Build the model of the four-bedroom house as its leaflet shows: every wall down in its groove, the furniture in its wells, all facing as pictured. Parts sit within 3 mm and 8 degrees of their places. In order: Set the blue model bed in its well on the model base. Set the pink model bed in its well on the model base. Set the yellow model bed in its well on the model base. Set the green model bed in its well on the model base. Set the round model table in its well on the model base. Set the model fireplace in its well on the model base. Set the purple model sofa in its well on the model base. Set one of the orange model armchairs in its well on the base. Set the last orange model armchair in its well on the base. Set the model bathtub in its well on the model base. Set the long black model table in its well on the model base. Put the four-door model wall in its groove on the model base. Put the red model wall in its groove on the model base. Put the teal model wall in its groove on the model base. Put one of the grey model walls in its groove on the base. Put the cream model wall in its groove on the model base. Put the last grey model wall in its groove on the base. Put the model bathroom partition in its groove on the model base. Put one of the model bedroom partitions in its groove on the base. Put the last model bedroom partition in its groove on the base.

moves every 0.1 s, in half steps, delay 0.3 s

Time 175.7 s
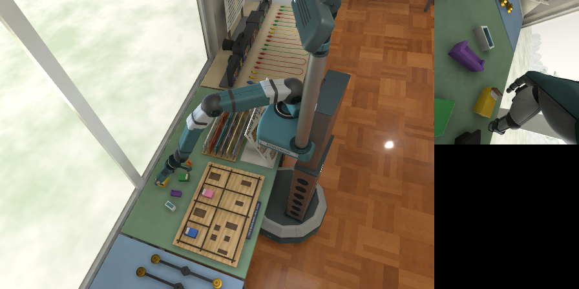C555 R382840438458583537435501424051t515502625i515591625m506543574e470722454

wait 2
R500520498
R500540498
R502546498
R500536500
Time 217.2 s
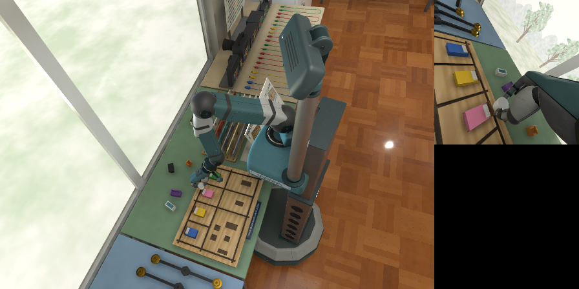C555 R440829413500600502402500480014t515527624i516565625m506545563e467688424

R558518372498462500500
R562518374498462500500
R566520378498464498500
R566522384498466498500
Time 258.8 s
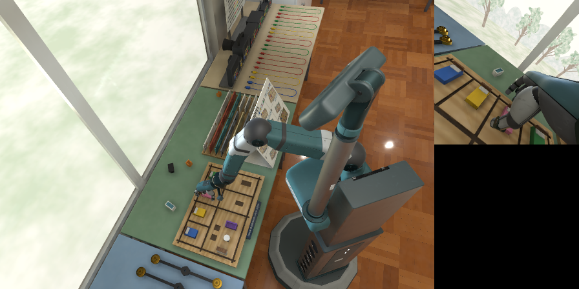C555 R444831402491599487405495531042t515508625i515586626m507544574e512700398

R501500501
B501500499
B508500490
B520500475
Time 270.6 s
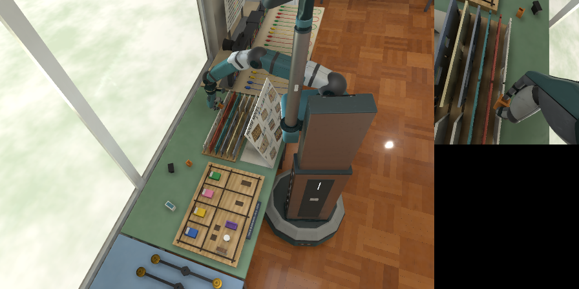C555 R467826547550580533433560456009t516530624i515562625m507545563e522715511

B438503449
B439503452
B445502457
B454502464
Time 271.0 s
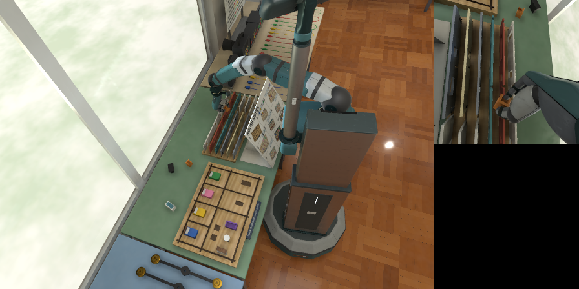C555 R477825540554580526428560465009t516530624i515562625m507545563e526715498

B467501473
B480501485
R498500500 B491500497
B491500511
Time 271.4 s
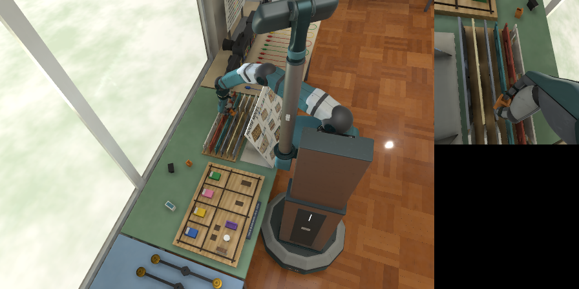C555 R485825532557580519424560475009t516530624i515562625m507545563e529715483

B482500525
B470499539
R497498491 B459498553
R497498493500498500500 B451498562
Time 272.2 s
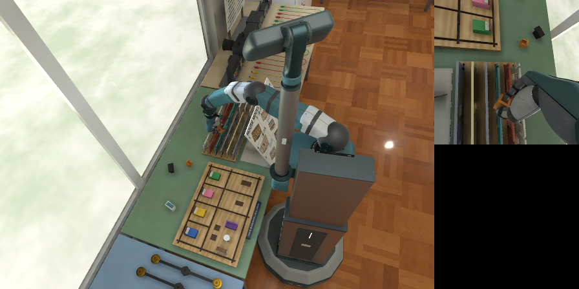C555 R463826496554580526428560465009t516530624i515562625m507545563e513715454

R502500501 B446497568
B452497560
B460498549
R502500504 B470499536
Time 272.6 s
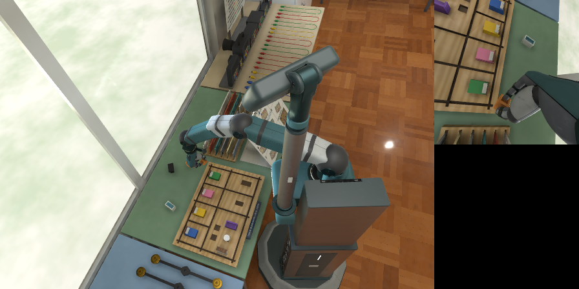C555 R439825443547580538438560450009t515530624i515562625m507545563e498715413

R502500507 B481499522
B493500510
R502500507
R501500506
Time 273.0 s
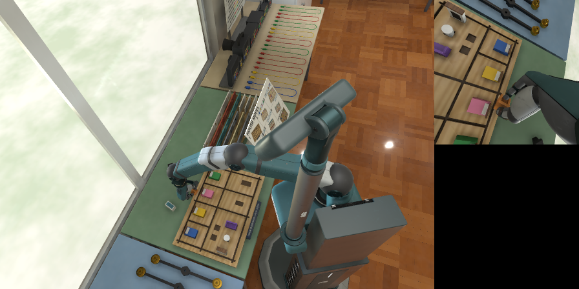C555 R431825404541580545446560441009t514530624i516562625m507545563e493715383

Rt503516495
hold
hold
hold
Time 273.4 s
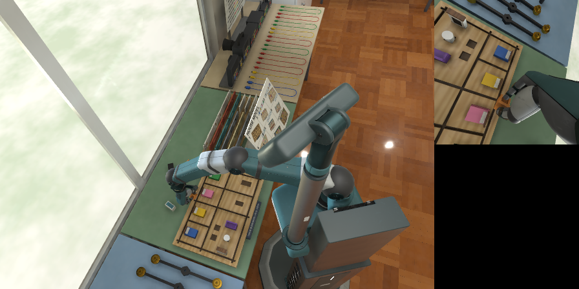C555 R430825401540580545447560440009t514530624i516562625m507545563e492715380

R506502492498488496500
R515506482498474490500
R521512471496460486500
R528514463493450481500
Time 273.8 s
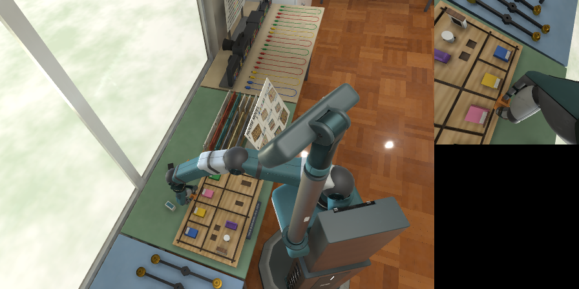C555 R430825401540580545447560440009t515530624i516562625m507545563e492715380

R532516462491444480500
R533516460489444478500
R535516461487444479500
R534514463485444477500
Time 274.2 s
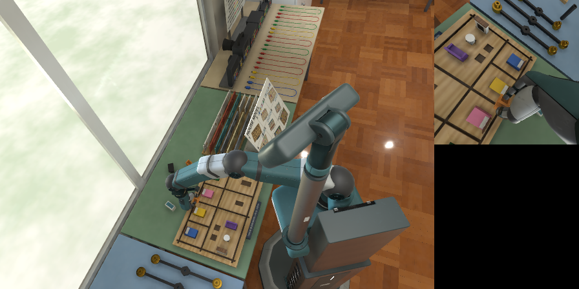C555 R434828396534578553472562427009t515530624i516562625m507545563e491717377

R534514463484444479500
R534514463481444479500
R534514463479444478500
R532514464479446478500
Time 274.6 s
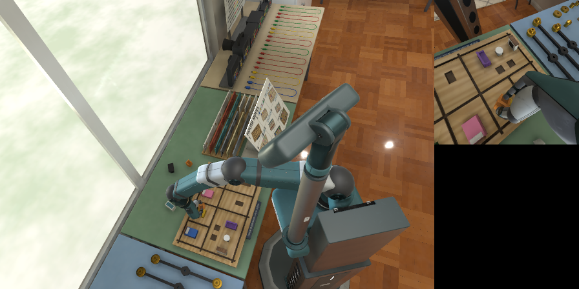C555 R441831387523579557514556418009t515530624i516562625m507545563e490719372

R532514464477448478500
R534516466475448477500
R531514466472448477500
R530514467472452477500
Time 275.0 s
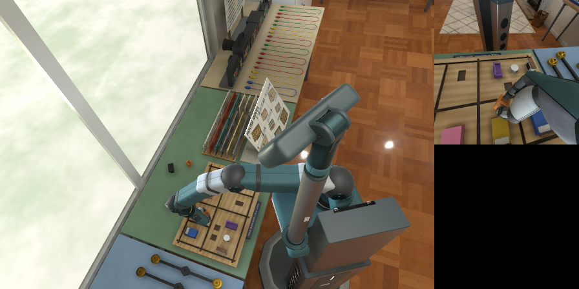C555 R447834379512584552555538426009t515530624i516562625m507545563e489723367

R527514471475458480500
R522512477477466484500
R516518484486478488500
R508524491492490494500
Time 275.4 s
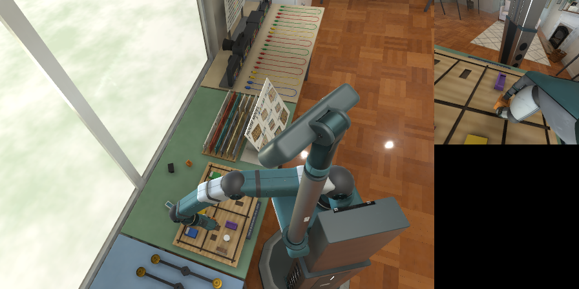C555 R454838371509592539584514447009t515530624i516562625m507545563e489727362

R504518498497496497500
hold
hold
hold
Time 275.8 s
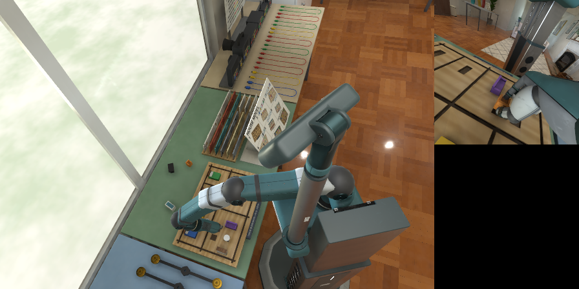C555 R457842367512595530593500462009t515530624i516562625m507545563e489733360

hold
R502502501501500508500
R503506500500500518500
R504506501500500518500
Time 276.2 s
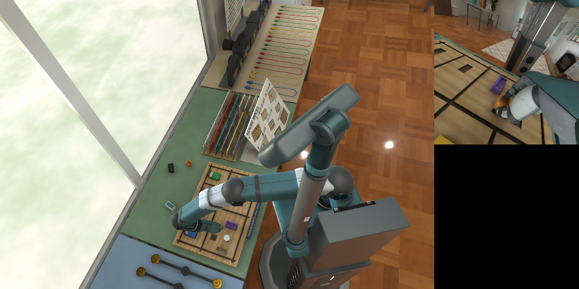C555 R457842367512595529593500463009t515530624i516562625m507545563e489734360

R504506501500502516500
R502506501
R499506502500500503500
R502506501
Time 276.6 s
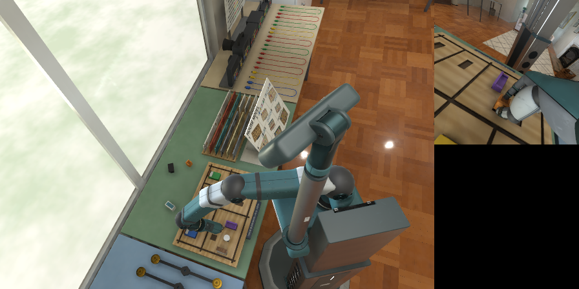C555 R458844367502596529592510462009t515530624i516562625m507545563e489727360

R502506501
R501504498
R503502497
R502502494498498499500
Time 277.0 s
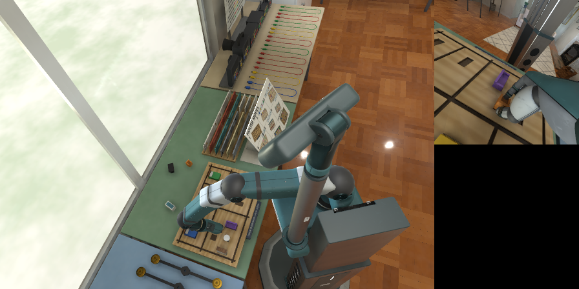C555 R457845367499596530592513462009t515530624i516562625m507545563e489726360

R501502496500498497500
R498504496501500493500
R497506497500500487500
R496508502500500484500
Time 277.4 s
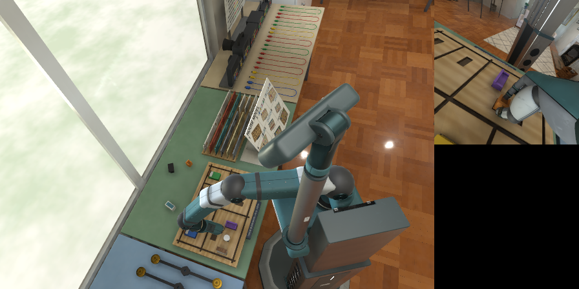C555 R458846366499596529592512463010t516529624i516562625m507545563e489726360

R497508503500500487500
R497504503501502490500
R499502504
hold
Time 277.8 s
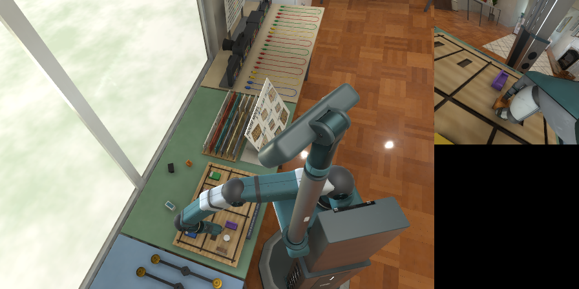C555 R457847366508595530593504463011t516528624i516563625m507545563e489734359

hold
hold
R500500500t501509498i501491498
Rt499500500i500499500
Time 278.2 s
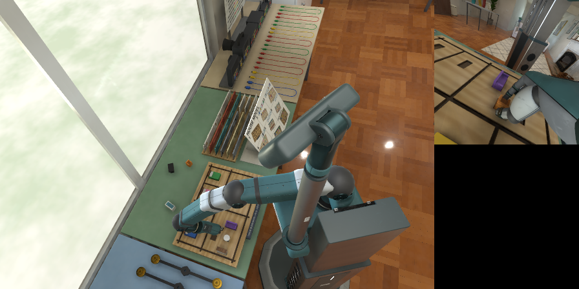C555 R457847367511595530593501462011t515528624i515563625m507545563e489738360

Rt500498500i500502500
Rt500496500i500504500
R500500500t500496500i500504500
Ri500503500
Rt500497500i500502500
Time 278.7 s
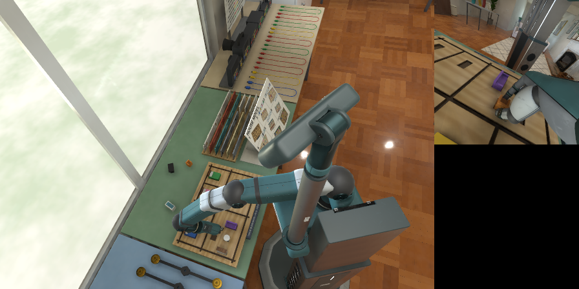C555 R457847367511595530593501462013t515527624i515565626m507545563e489738360

R499492502t500494500i500507500m500499503
R500468503502502501500t500495500m500499506
R497450510505508504500m500498507
R488450527514524512500m499499507
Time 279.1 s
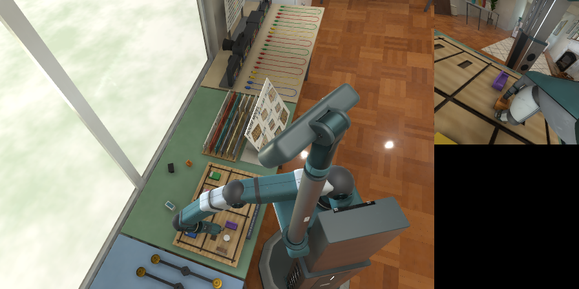C555 R457847367511595530593501462019t515523624i515569625m507545563e489738360

R483462543523540516500m499500505
R478474552527548520500
R475482558528552523500m500501502
R475484558526554525500m500500501
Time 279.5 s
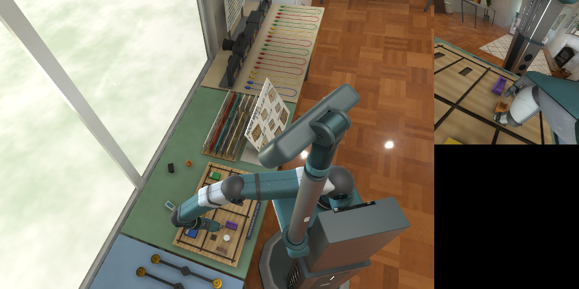C555 R456838369510594534589507455025t515519624i515575625m507543570e489728362

R474484556525554523500
R472484555523556522500
R473484558522558521500
R473486558521558522500
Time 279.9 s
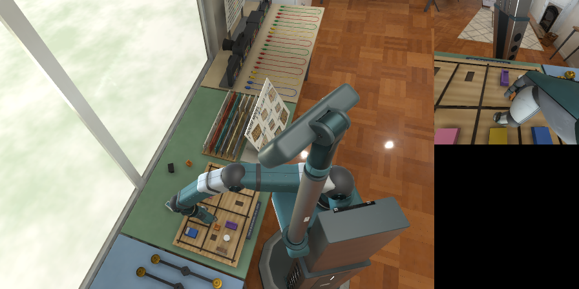C555 R451834382511587548564531429026t515518624i515575625m506544574e490721369

R473488558518556523500
R473490558516556521500
R470492561516558521500
R472496562513560521500
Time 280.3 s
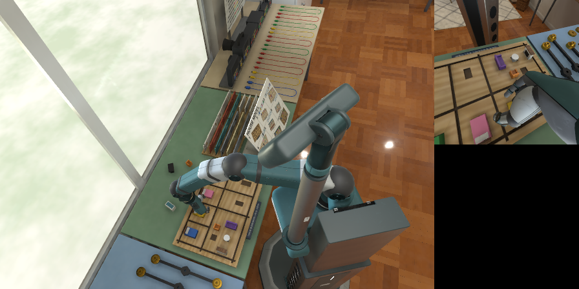C555 R445830395520581555523551417026t515518624i515575625m506543574e491717377

R473498564512560523500
R473498564512558523500
R473498564509558523500
R473498564508558525500
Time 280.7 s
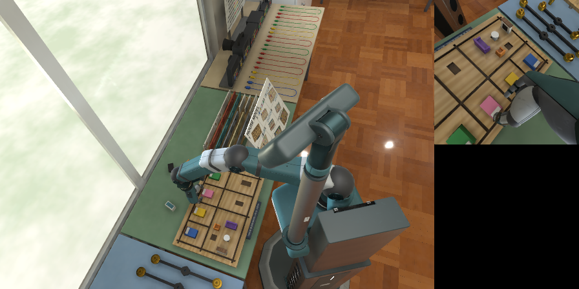C555 R440829408532578553479561423026t515518624i515575625m506543574e493716384

R473498564506558524500
R475500565505558525500
R475502565504560527500
R476504566503558528500
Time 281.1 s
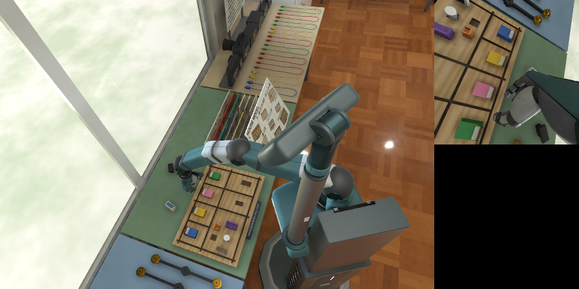C555 R434828421540581543439558446026t515518624i515575625m506543574e495717391

R478508567500558528500
R476512566500556528500
R479514566498556530500
R479514566497556531500
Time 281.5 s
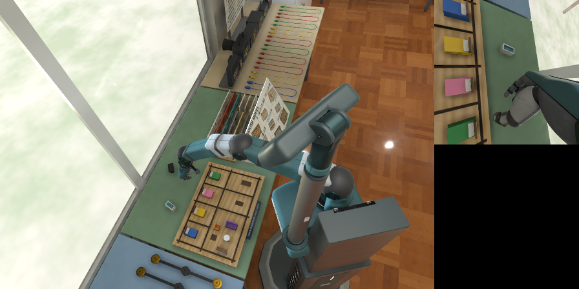C555 R429829434540588527413545481026t515518624i515575625m506543574e498719398

R479514566496556533500
R481514567495554535500
R482516563495550535500
R485518555494542532500
